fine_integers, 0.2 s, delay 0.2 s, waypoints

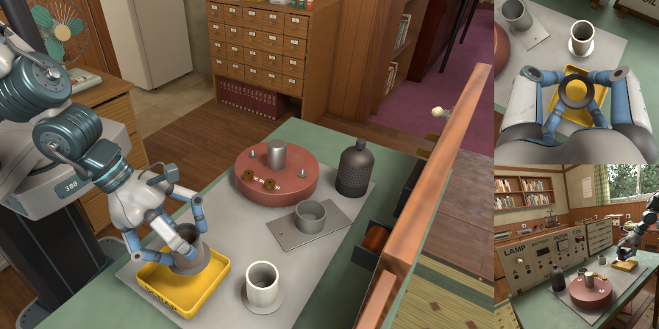R 485 -30 115, 52 14 -84, -39 -84 -38, 58, tips 0 -39 157, 39 0 157, 0 38 157, -39 0 157. Camera 767 -296 584, -37 69 -63, 89 46 -3
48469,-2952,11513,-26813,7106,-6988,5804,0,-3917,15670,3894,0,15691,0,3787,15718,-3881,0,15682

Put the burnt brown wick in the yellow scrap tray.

48345,-3876,11298,-26839,7137,-7032,4360,0,-3230,15485,2856,0,15382,0,2772,15400,-2900,0,15378
